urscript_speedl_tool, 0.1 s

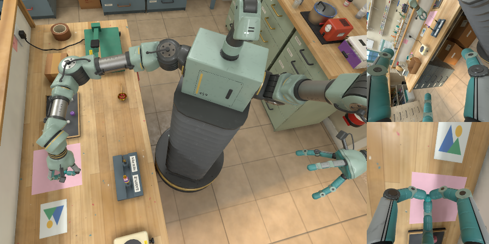R -376 954 242, -10 97 -24, -99 -6 16, 10, tips 0 -12 133, 11 6 133, -12 7 133. L 470 654 192, -87 49 -12, 10 41 91, 142, tips 0 82 147, 71 -41 147, -71 -41 147. Base. Camera 1037, 10 88 47, 99 -11 0

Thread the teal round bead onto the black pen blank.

speedl(in_tool([-0.014, -0.099, -0.140, 0.10, 0.30, 1.36]), a=5) # right
rq_move(255) # right
set_thumb([0.000, 0.000, 0.000]) # right
set_index([0.000, 0.000, 0.000]) # right
set_middle([0.000, 0.000, 0.000]) # right
speedl(in_tool([0.000, 0.000, 0.000, 0.00, 0.00, 0.00]), a=5) # left
rq_move(0) # left
set_thumb([0.000, 0.000, 0.000]) # left
set_index([0.000, 0.000, 0.000]) # left
set_middle([0.000, 0.000, 0.000]) # left
set_base([0.000, 0.000, 0.00])
